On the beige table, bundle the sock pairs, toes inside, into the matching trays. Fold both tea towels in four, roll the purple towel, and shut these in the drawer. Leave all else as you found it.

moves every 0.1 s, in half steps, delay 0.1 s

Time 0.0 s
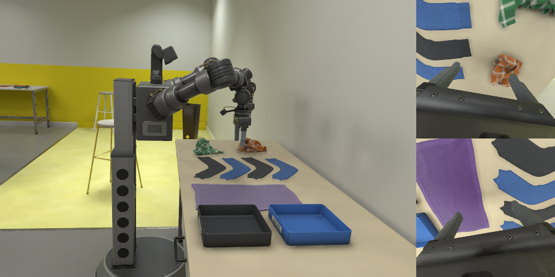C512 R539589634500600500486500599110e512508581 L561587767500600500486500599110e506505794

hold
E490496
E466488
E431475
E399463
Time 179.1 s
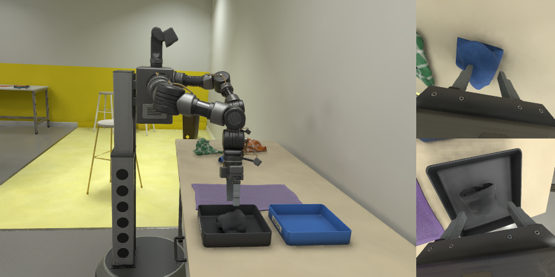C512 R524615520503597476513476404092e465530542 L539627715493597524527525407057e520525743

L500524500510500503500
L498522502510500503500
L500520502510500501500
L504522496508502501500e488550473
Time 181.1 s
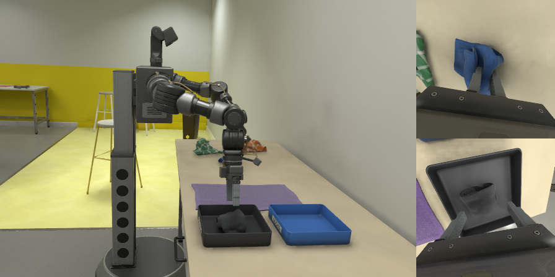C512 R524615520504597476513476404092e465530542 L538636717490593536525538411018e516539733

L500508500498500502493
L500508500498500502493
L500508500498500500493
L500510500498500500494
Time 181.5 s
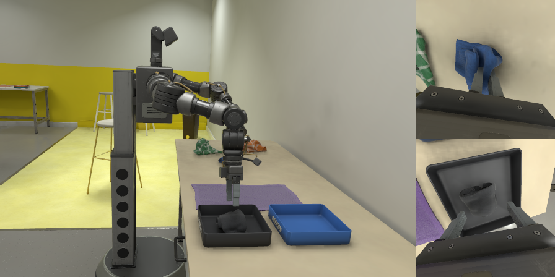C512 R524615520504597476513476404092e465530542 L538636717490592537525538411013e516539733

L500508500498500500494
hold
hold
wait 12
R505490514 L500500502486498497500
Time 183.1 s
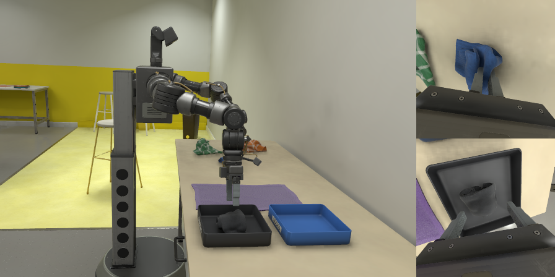C512 R524615520504597476513476404092e465530542 L538636717490592537525538411012e516539733

R508482529500500500504 L500492502475498492500e527464588
R513474543 L500484506465496491500
R510472547500500500506 L495480508465496491500
R510474549 L495478510465496491500
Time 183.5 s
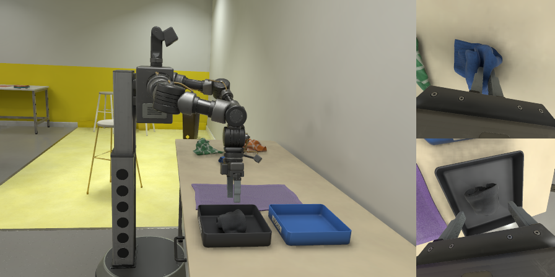C512 R525613524504597476513476404096e465529542 L538634717494597525527526407012e520534746

R510480549 L495480510467496491500
R510488545 L497484510471498492500
R509492539 L497486510476498494500
R507494533e514490503 L497490510480500494500
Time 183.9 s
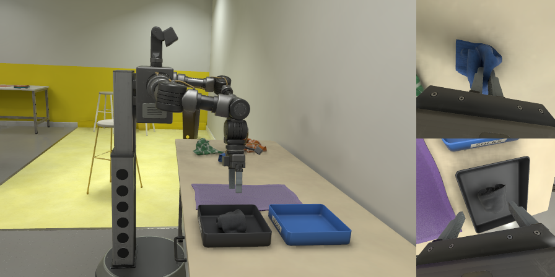C512 R527608534504597476513476404098e467528543 L537630719499600503531503405012e522531767

R507494539502500500503 L495488514480500494500
R510496551504498500500 L494486520477500492500
R513496567506498502500 L494486526471500492500
R516494578508498503500 L492486527469500491500
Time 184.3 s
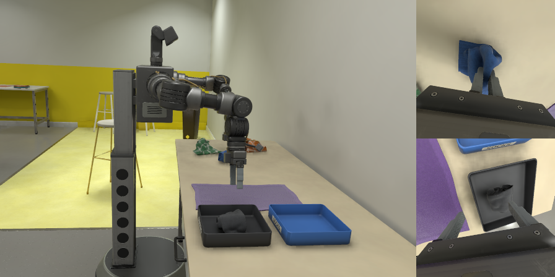C512 R529608542504597477514477404098e471527544 L536628721504599490530489405012e521531781

R517492586508498501500e541468515 L492486529469500491500e480510571
R517496590508496501500 L492490529471500490500e460520603
R519494590508496501500 L492492527469500489500
R518498596508498503500 L492498527469500489500
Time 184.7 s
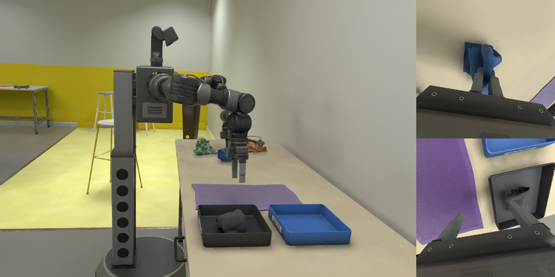C512 R532606558503598482515481403101e478522546 L535625727510595471529469409012e515532801

R520496602508498503503 L494504528469500491500
R520498604508498503500e565470535 L492512527471500492500
R520498604508498501500e565470539 L492516527471500492500
R520496606508496501500 L492520525471500490500
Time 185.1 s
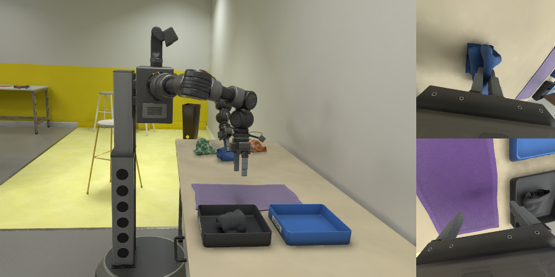C512 R536606577502599486517486402104e490517552 L533626732515587453527450418012e504541819

R517498608508496501500 L492526527471500490500
R517498608508498501500 L492530527471500490500
R516498606508498501500 L492524523477500492510
R514498603508498503503 L495512514486500497505
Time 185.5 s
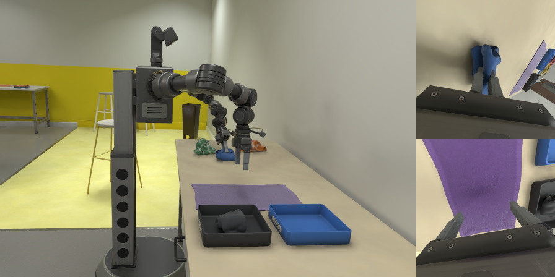C512 R539606597502600491519491402104e503513561 L532630737520575437523434428011e491550831

R512498599508496503500e558486557 L500498504494500498517
R508500597508498501500e552490554 L500496500498500500500
R507500593508498501500e546490552 L498490502502500500513
R503500591508498501500e542498550 L497482508510500503500
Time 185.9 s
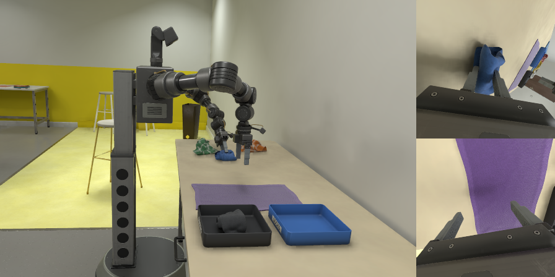C512 R542605617501600496521496402107e514511572 L531631739522571433522429433034e487553833

R501498586508496501500e540496553 L495474512516500505503
R500500580e538496553 L495472516518500505500
R498500578504498502500 L495472516516500505503
R498500578504498502500 L494472520516500505500
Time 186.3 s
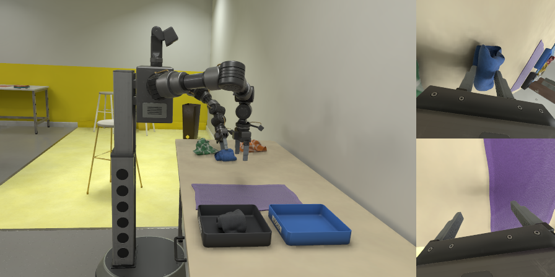C512 R542605634500600500523500403107e523510583 L531627741520576439523435427040e489547833

R498500576502496500500 L492474523518500505500
R498502574502496500500 L492474525520502506500
R498502574 L490476527522504506504
R498500574502498500500 L489476531521504508500
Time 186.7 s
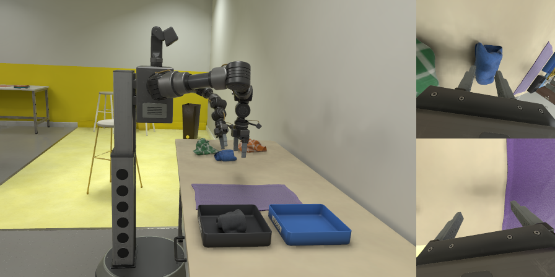C512 R541605649499600501525501403107e530510595 L529622746517584448525445420043e491539833

R496502572502498500500e525498564 L487476535523502508500
R496502572504498500500e521500562 L487476539524502506500
R494502570504498500500e517498560 L485476541522504506505
R494502570e517504560 L484478545522504506500e505452492
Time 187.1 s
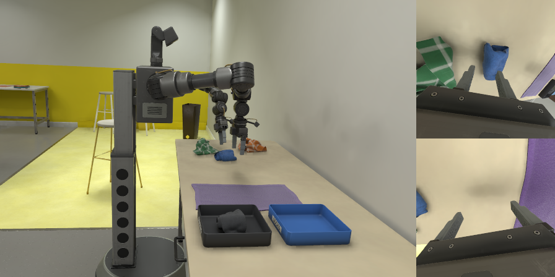C512 R541606663499600503526503403107e534510607 L527617752513591461526459413047e494530831

R497502568502496500500e515504561 L482478549522504506500
R497502568 L482476553524504506500
R495502566502496500500 L482478555521502508503
R493502568 L479478559523502508500
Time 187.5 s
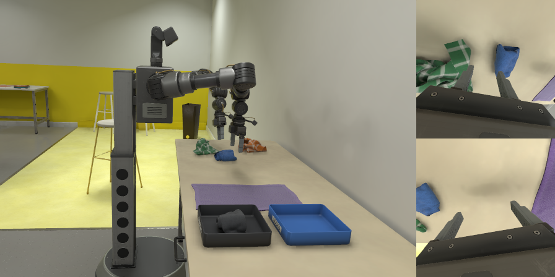C512 R540606677499600504528504404107e537511619 L524613761508596474525473407052e494522831

R495504564504498500500 L477478560521504508500
R495504564504498500500 L479478563522504506500
R493504562 L477478566522504506504
R491504561502498500500 L474480568524504506500
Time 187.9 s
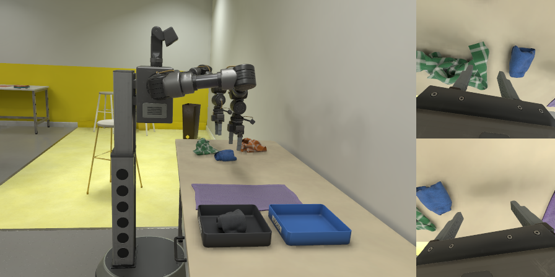C512 R539607690498600506529506405107e539512630 L520608773504599488524487404055e493515832

R492504548502498500500 L479482559520502506500e490474505
R496502526 Le496480500
hold
L500500498
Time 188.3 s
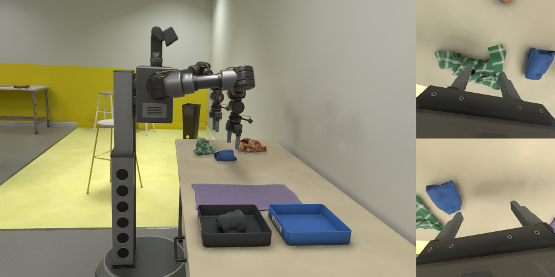C512 R537608699498600507530507405107e539514638 L516605784500600500523500403059e491511833

hold
hold
hold
R493506542498498500500 L500500500
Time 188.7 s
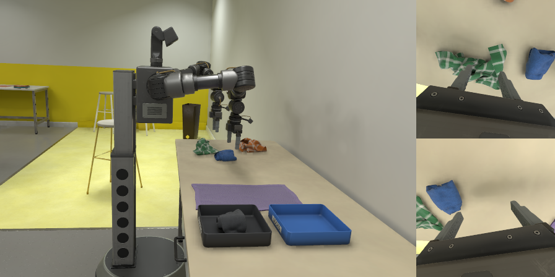C512 R538608699498600507530507405107e539514638 L516605784500600500522500403059e491510833

R486514579498496500500
R480520603498494500500e487510613
R480522599496496498500e484516605
R481524589496496498500e480520597
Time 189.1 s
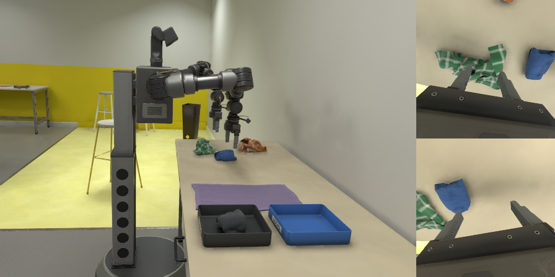C512 R535610711498600506532506406107e538516651 L516605784500600500522500403059e491510833

R482526579498496498500e477526588
R487526565498496498500e476520576
R490528555498496498500
R492528544498496500500
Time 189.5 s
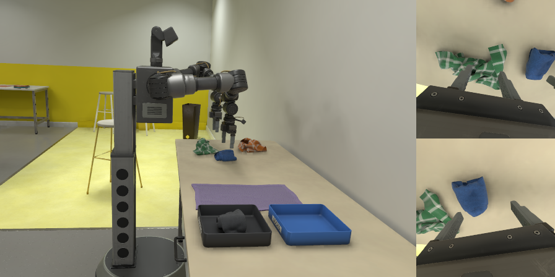C512 R532615727499600503535503406107e534520669 L516605784500600500522500403059e491510833

R495532532498496500500
R496534520
R497538512
R499540508
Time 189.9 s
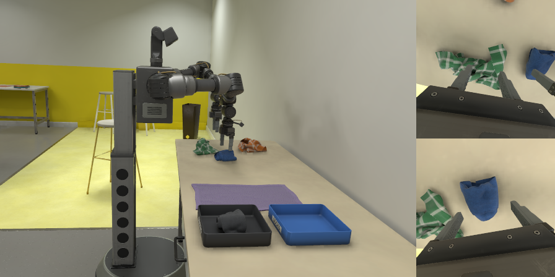C512 R531621734499600502537502407107e530524678 L516605784500600500522500403059e491510833

R499544508
R500544506
R498542504
R500536502
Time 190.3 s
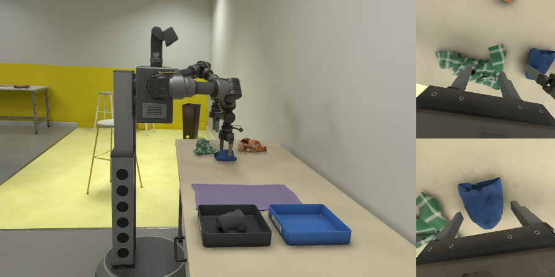C512 R531629735499600502537502407107e529531680 L516605784500600500522500403059e491510833

R500532500
R500528498
R500524500
R500516500
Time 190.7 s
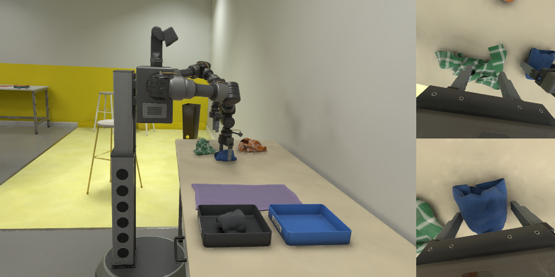C512 R530636735499600502537502407107e528536681 L516605784500600500522500403059e491510833

hold
hold
R500498498500500500496
hold
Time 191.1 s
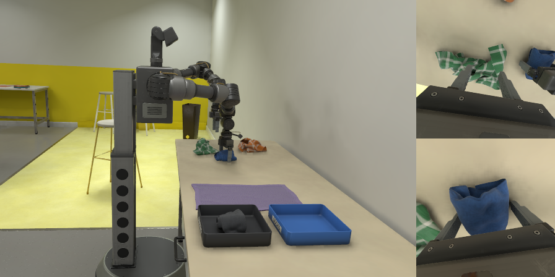C512 R530638736499600502537502407107e528537682 L516605784500600500522500403059e491510833

hold
R500500500
R500500500500500500496
hold
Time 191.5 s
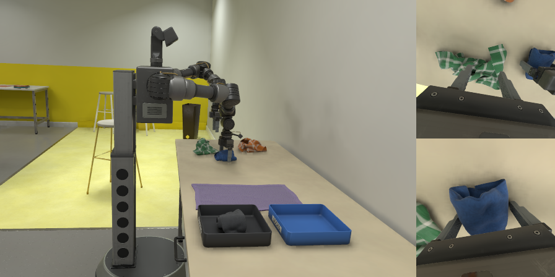C512 R530638735499600502537502407099e528537682 L516605784500600500522500403059e491510833

R500500500500500500496
hold
R500500500500500500496
hold
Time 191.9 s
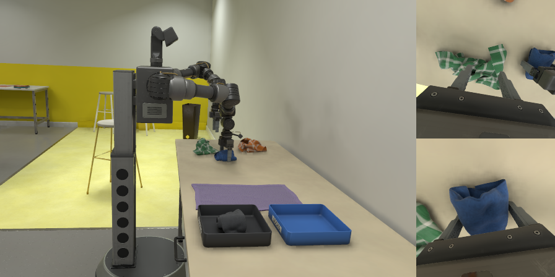C512 R531638735499600502537502407091e528537682 L516605784500600500522500403059e491510833

R500500500500500500496
hold
R498500500500500500496
hold
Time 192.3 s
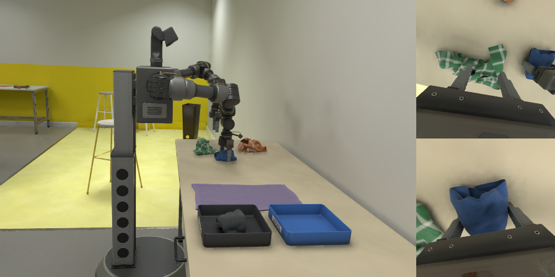C512 R531638735499600502537502407083e528537682 L516605784500600500522500403059e491510833

R500498500500500500497
hold
hold
hold
R500500500500500498496
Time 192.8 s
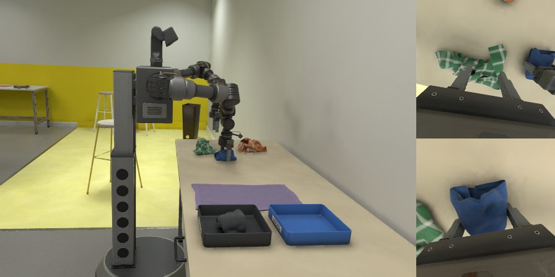C512 R530638736499600502537502407080e528537682 L516605784500600500522500403059e491510833

hold
R498500498500500500496
hold
R500500500500500500496
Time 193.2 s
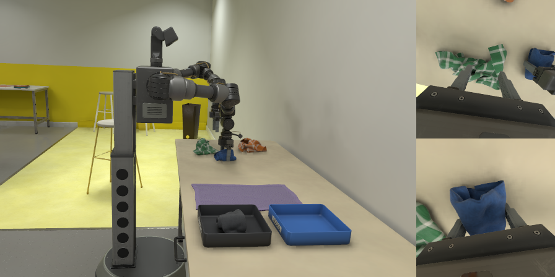C512 R530638736500600502537502407072e528537682 L516605784500600500522500403059e491510833

R500500500
hold
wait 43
R500500500500500500496
hold
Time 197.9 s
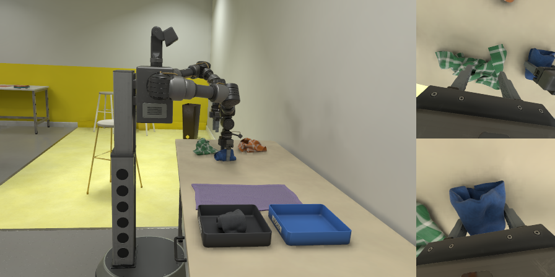C512 R530638735500600502537502407068e528537682 L516605784500600500522500403059e491510833

R500500500500500500496
R500500500500500500496
hold
R498500500500500500496
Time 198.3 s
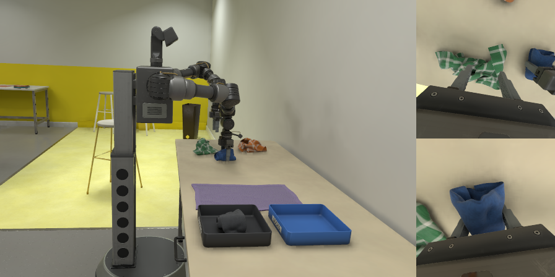C512 R531638735500600502537502407060e528537682 L516605784500600500522500403059e491510833

hold
R500500500500500500497
hold
hold
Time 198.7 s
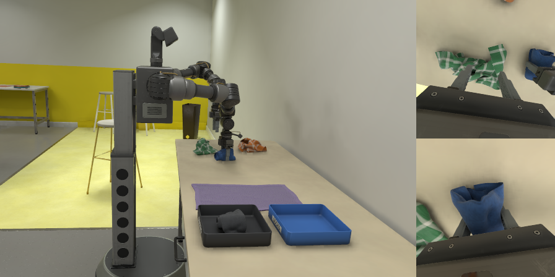C512 R530638735500600502537502407054e528537682 L516605784500600500522500403059e491510833

hold
R500500500500500500496
hold
R500500500500500500496
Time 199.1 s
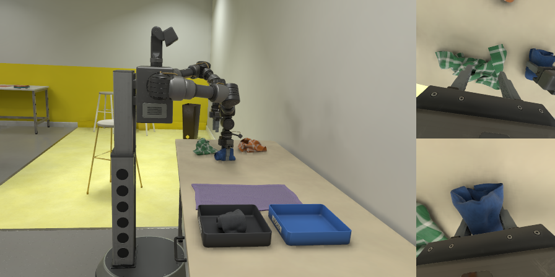C512 R531638736500600502537502407050e528537682 L516605784500600500522500403059e491510833

hold
R498500498500500500496
hold
R500500500
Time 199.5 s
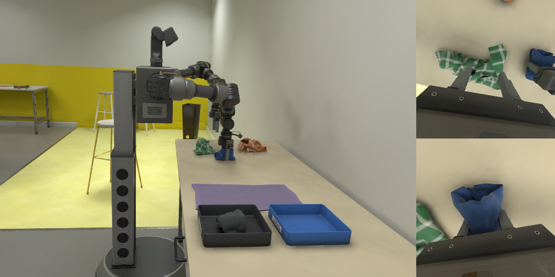C512 R530638735500600501537501407042e528537682 L516605784500600500522500403059e491510833

hold
R500500500500500500496
hold
R500500500500500500496
R500500500
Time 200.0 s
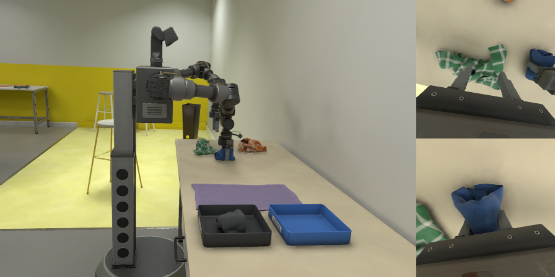C512 R530638735500600501537501407039e528537682 L516605784500600500522500403059e491510833

R500500500500500500496
hold
R500500500500500500497
hold
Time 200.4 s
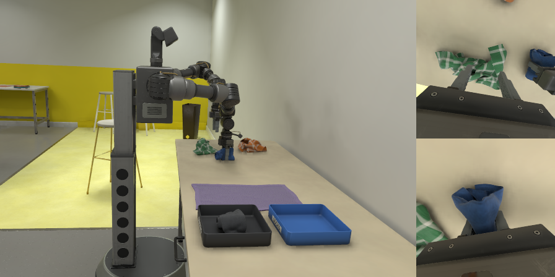C512 R530638735500600501537501407032e528537682 L516605784500600500522500403059e491510833

hold
hold
hold
hold
hold
hold
R500502498
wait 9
R500496498
R500472496
R501446492500502500500
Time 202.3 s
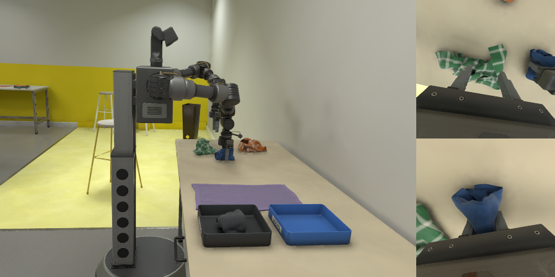C512 R530638735500600501537501407029e528537682 L516605784500600500522500403059e491510833

R501432488500504500500
R501434484498504500500
R504442480498504500500
R506450474e508454479
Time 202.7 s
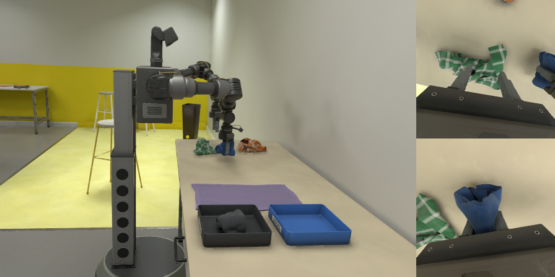C512 R531627733500600501535501406029e530529678 L516605784500600500522500403059e491510833

R507462466498502500500e512462471
R510470457496502500500
R510474445496500500500
R516476431496500500500
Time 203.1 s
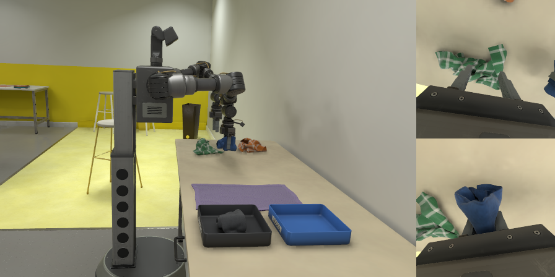C512 R532618727500600500534500406029e532522673 L516605784500600500522500403059e491510833

R519476417496500500500
R521478407496500500500
R524480398496500498500
R527482394496500498500
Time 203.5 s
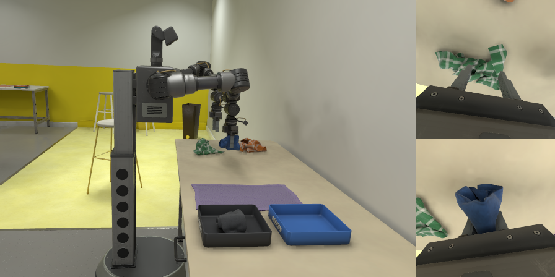C512 R536614712501600497534497406029e537517660 L516605784500600500522500403059e491510833

R527484388496500500500e510474404
R527486386496500500500
R527488386496500500500
R527490390496500500500
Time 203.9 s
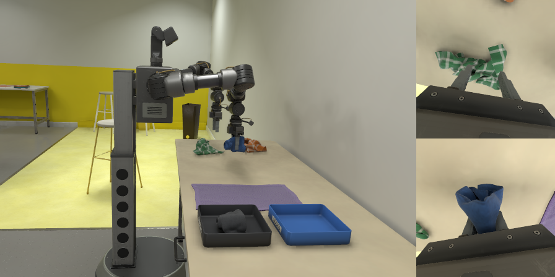C512 R541611691502600495534495406029e539512641 L516605784500600500522500403059e491510833

R527492392496500500500
R526494398496500498500
R524498402494498498500e486486425
R523500408494496498500
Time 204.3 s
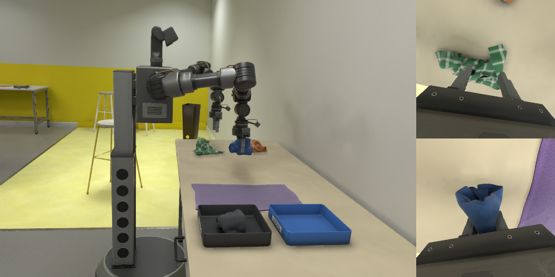C512 R546609670503600493534492406029e538510622 L516605784500600500522500403059e491510833

R525500412492494497500
R523500412492494497500
R523500412494494498500
R523498410494496498500
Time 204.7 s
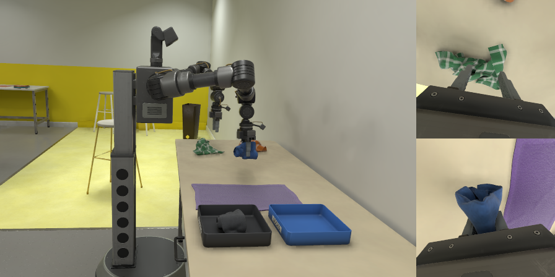C512 R551609652505599489537488408029e535509610 L516605784500600500522500403059e491510833

R525498410494494498500
R525498412494494498500e478492452
R525500412494494498500
R523500414494494496500
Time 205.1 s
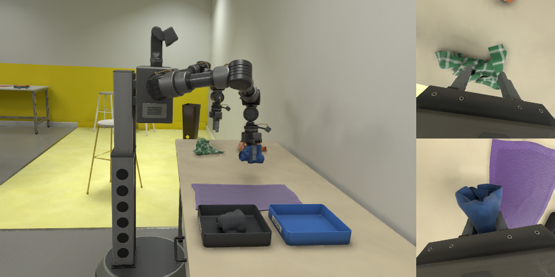C512 R556609634507599485540484410029e530508598 L516605784500600500522500403059e491510833

R523500410492494495500
R525500410492494497500e474512450
R525500410494494498500e472520448
R525500408494496498500
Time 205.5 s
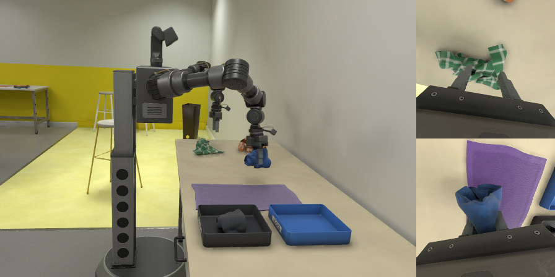C512 R561609617510598482544479412029e526509588 L516605784500600500522500403059e491510833

R525500408494496498500
R526498406492494495500
R526500406492492495500e469522455
R528500402492492495500
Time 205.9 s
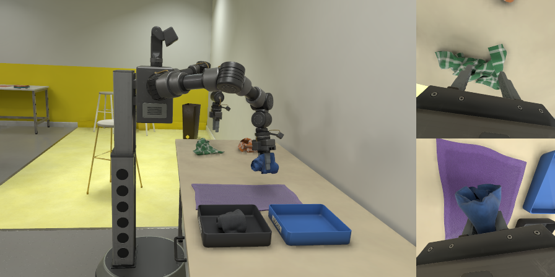C512 R566609599512597478546475415029e520511579 L516605784500600500522500403059e491510833

R528504402492492495500
R528504402493492493500e471524464
R528508402493492493500e473530466
R528508400492494495500e474534470
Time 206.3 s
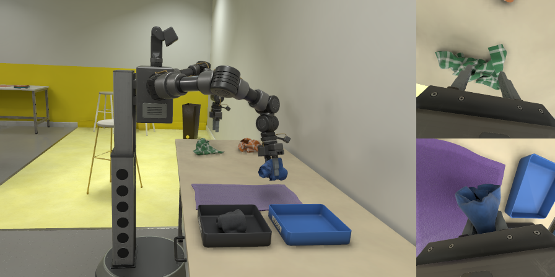C512 R572610580516595475550470419029e514516571 L516605784500600500522500403059e491510833

R528510398492492495500
R528510396492492495500e482528480
R530510396493492493500e487526485
R530512398493492493500e493524491
